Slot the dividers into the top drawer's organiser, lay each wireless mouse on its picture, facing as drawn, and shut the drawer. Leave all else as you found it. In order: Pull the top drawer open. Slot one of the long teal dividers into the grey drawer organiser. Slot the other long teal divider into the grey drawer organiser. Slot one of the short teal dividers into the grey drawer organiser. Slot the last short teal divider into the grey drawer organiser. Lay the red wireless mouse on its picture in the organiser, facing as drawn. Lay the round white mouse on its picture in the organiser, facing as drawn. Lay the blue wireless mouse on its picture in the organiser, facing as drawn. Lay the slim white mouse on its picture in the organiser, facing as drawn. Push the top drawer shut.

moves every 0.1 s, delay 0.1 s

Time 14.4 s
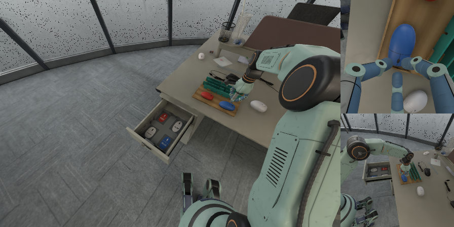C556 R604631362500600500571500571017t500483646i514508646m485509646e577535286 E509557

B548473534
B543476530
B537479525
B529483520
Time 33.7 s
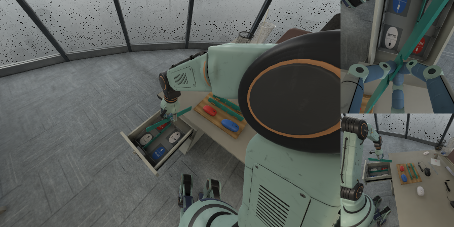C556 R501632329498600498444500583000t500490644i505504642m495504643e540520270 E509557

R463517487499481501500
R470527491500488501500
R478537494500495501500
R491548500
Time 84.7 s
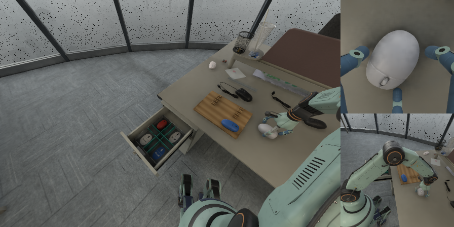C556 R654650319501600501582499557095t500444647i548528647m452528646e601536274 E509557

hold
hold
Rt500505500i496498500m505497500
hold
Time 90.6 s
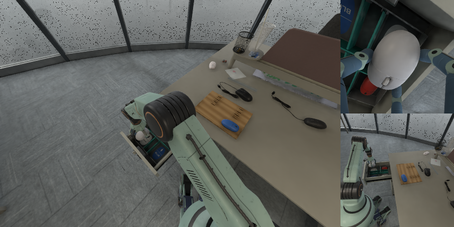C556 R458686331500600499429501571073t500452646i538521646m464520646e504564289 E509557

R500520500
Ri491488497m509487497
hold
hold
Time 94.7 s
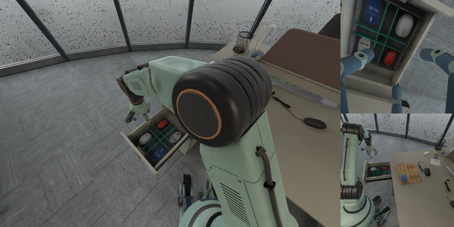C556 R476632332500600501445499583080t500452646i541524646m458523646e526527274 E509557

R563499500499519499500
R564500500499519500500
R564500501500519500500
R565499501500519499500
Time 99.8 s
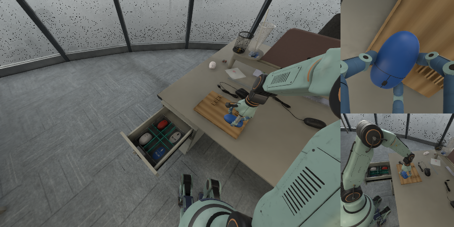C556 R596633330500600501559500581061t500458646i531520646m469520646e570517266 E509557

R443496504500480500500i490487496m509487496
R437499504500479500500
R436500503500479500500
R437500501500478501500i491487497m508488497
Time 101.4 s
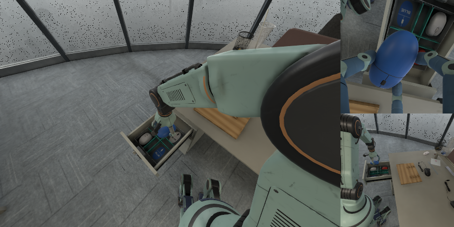C556 R494633311501600500438500578061t500457647i531519646m468518646e538515262 E509557

R471529484499487501500
R481541490
R489552495
R496558498
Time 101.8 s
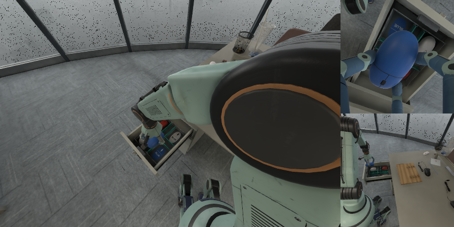C556 R485646306501600500429501571061t500457647i531519646m468518646e528523269 E509557

R500560499
R501557499
R501553500
R501550500
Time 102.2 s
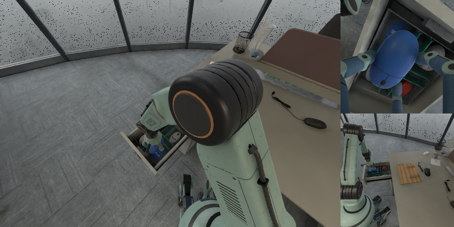C556 R484672306501600499429501571061t500457647i531519646m468518646e518537280 E509557

R500545500
R500539500
R501527500i494487497m506488497
R501512500
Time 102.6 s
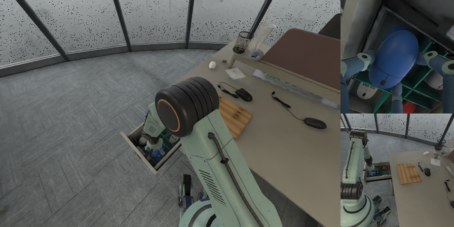C556 R484690306500600499429501571061t500457647i531519646m468518646e512549286 E509557

hold
hold
hold
hold
R500504500501501500500
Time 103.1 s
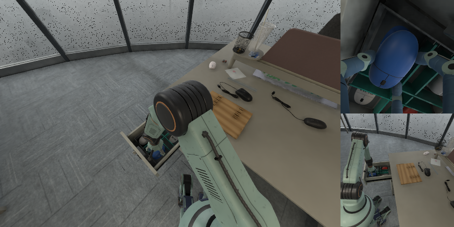C556 R484692306500600499429500571061t500457647i532519646m468518646e512550287 E509557

R500509500
R500513500
R500514500
R500513500
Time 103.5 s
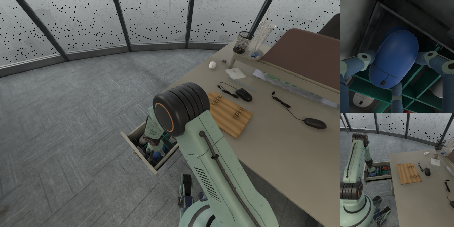C556 R484696306500600500430500571061t500457647i532519646m468518646e511554288 E509557

R500513500
R500511500
R500508500
R500506500
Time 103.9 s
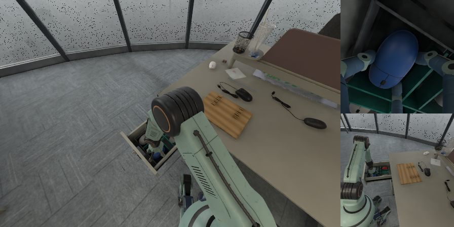C556 R484702306500600500430500571061t500457647i532519646m468518646e509558290 E509557

R500506500
hold
hold
hold
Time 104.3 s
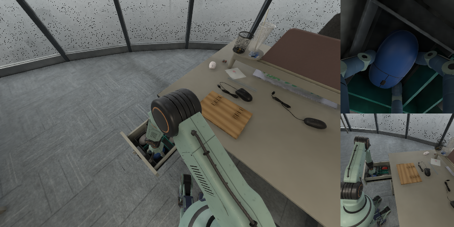C556 R484703306500600500430500571062t500457647i532519646m468518646e509559290 E509557

R500501500t500514498i495491498m506493498
Rt500505499i499497499m502497499
Rt500499500i501500500m499500500
Rt500498500i502501500m498501500
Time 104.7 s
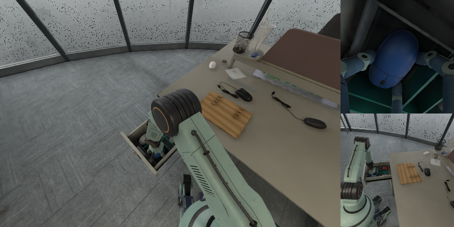C556 R484703306500600500430500571064t500455647i532519646m468518646e509559290 E509557

R500499500i501500500
R500491500m499500500
R499482500t500501500
R499471500t500502499i503501500m497501500
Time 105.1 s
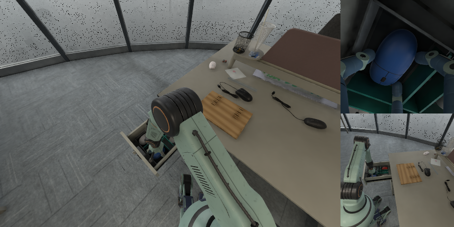C556 R484700306500600500430500571066t500454647i533519646m467519646e510556289 E509557

R500462500t500503500i503502501m497502501
R500452500t500503500i503502501
R500443500
R500440500m499501500
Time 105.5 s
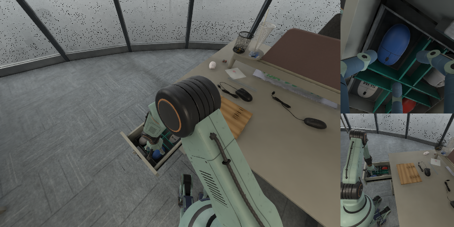C556 R484676306500600501430499571068t500457647i536521647m464521647e516540282 E509557

R500438500i501500500
R500438500
R500436501
R504440503
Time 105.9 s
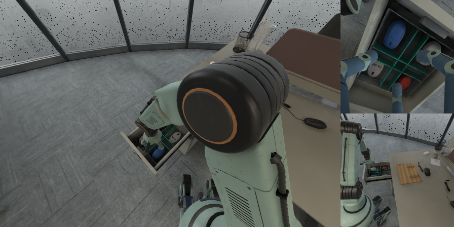C556 R484652306500600501430499571069t500458647i537521647m463521647e527523270 E509557

R509446505500501500500
R519459510500507500500
R530470516499514500500
R542482522499520500500
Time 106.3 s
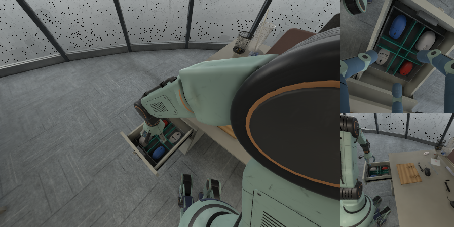C556 R492633310499600501438499578069t500458647i537521647m463521647e538515262 E509557

R549493525499523499500
R554498527500524499500
R556500528500524499500
R557500525500524499500
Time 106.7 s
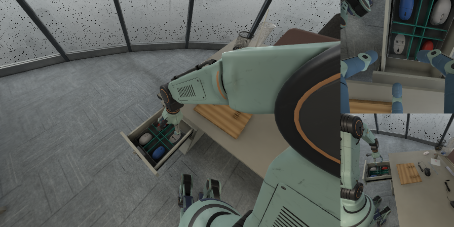C556 R515631321499600500469500595069t500458647i537521647m463521647e547514262 E509557

R558500523500524499500
R559500518500525499500
R558501514500524499500
R559500510500524499500
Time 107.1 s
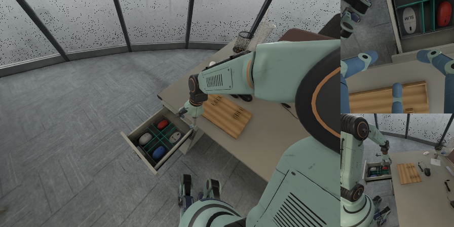C556 R541631328499600499506501600069t500458647i537521647m463521647e554514263 E509557

R560500505500524499500
R561500500501525499500
R562501496501525499500
R561500492500524499500
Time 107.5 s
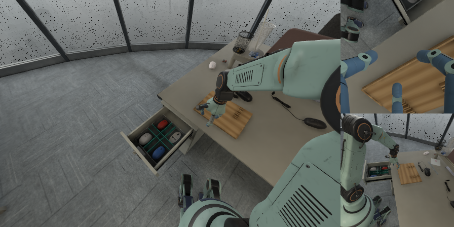C556 R571631328499600500546500589069t500458647i537521647m463521647e562514262 E509557

R562500489499524499500
R561500486500524499500
R562501485500524499500
R562501485500524499500
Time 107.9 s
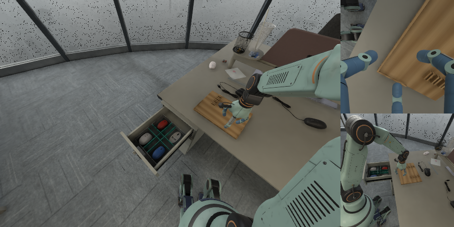C556 R597631322499600500574501567069t500458647i537521647m463521647e569514261 E509557

R558501487499523499500
R537500492499514499500
R513500497500505499500
hold
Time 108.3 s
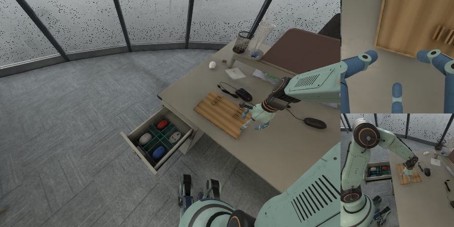C556 R610631319499600500585500553069t500458647i537521647m463521647e574515262 E509557

hold
hold
hold
B500501502
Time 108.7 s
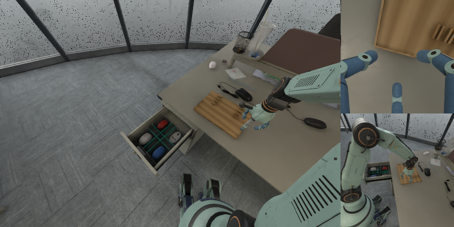C556 R610631319500600500585500553069t500458647i537521647m463521647e574515261 E509557

B500503508
B499507518
B498512528
B498516536
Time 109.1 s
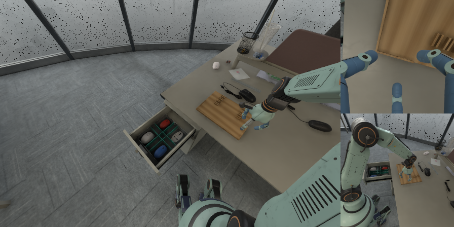C556 R610631319500600500585500553069t500458647i537521647m463521647e573515262 E509557

B498519545
B497521553
B496524559
B496527566
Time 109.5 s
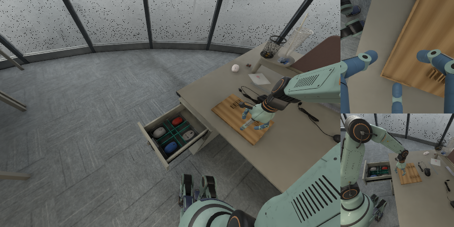C556 R610631319500600500585500553069t500458647i537521647m463521647e576515261 E509557

B496529570
B495531576
B495532578
B494532580
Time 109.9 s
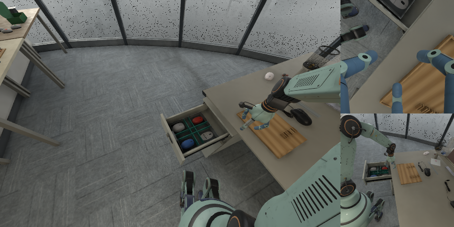C557 R610631319500600500585500553069t500458647i537521647m463521647e574515262 E509557

B494534583
B494533581
B495533581
B495531577
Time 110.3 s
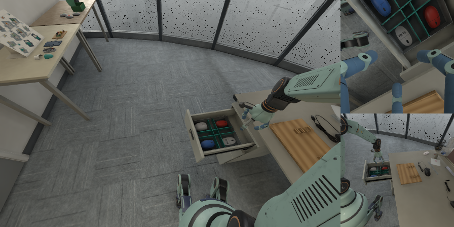C557 R610631319500600500585500553069t500458647i537521647m463521647e574515261 E509557

B495530573
B495528569
B496526563
B497524558
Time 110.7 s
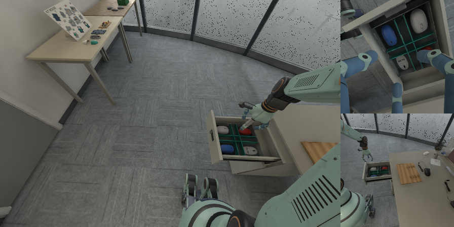C556 R610631319500600500585500553069t500458647i537521647m463521647e574515262 E509557

B497520550
B498517543
B498514534
R501500500 B499511526
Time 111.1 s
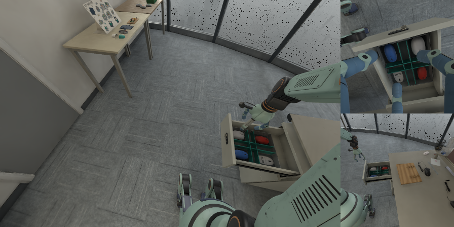C556 R610631319500600500585500553069t500458647i537521647m463521647e574515262 E509557

B499507516
hold
B503501499
B507502495
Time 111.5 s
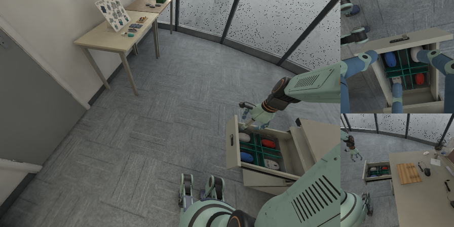C556 R610631319500600500585500553069t500458647i537521647m463521647e574515262 E509557

B512505492
B517508488
B522510484
B527512481
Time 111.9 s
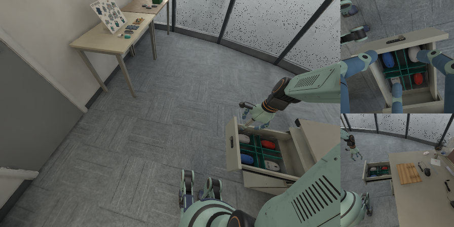C556 R610631319500600500585500553069t500458647i537521647m463521647e574515262 E509557

B531514479
B536515475
B540517472
B544519469
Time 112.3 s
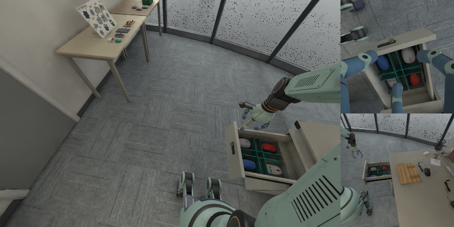C556 R610631319500600500585500553069t500458647i537521647m463521647e574515262 E509557

B547520468
B551521464
B554522462
B558523460
